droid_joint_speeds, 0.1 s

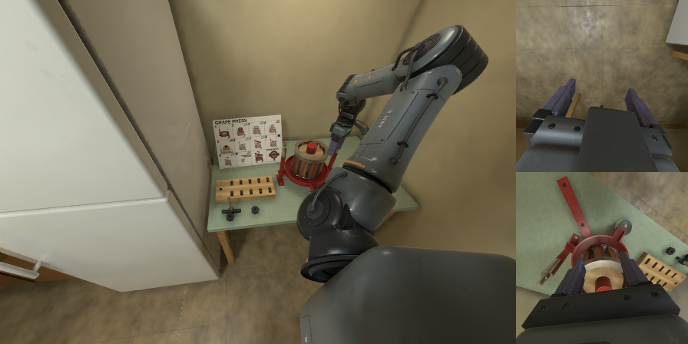R joints 40 146 -103 88 -46 45 83, -136 -728 1033, 3 8 -100, 63 77 8, 64. L joints -11 -3 -8 118 -16 -108 23, 349 162 772, 0 0 -100, 0 -100 0, 94. Torso joints 477. Base. Head -85 46. Camera 166 -79 1531, 5 -69 -72, -100 -8 0

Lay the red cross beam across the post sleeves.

[0.00, 0.00, 0.00, 0.00, 0.00, 0.00, 0.00, 0.32, 0.00, 0.00, 0.00, 0.00, 0.00, 0.00, 0.00, 0.00, 0.000, -0.052, 0.084, 0.00, 0.00, 0.00]
